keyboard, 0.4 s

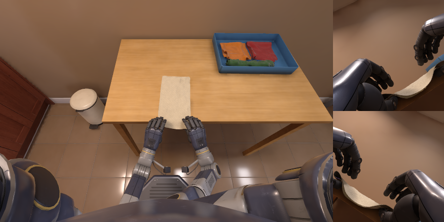R 91 646 304, -33 37 87, -13 -93 35, 27, tips 15 28 123, 21 69 125, 4 71 125, -13 68 122, -27 70 109. L -16 648 303, 31 38 87, -12 93 -36, 22, tips 16 -29 123, 21 -65 125, 4 -68 125, -12 -65 122, -28 -67 109. Base. Head 0 60. Camera 1521, 0 87 50, 100 0 0

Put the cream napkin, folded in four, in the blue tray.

R> z6 thumb 0 -3 1 index 0 1 1 ring 0 1 0 little 0 1 0 L> z10 thumb -1 5 1 index 0 -4 0 middle 0 -3 0 ring 0 -3 0 little 0 -3 0
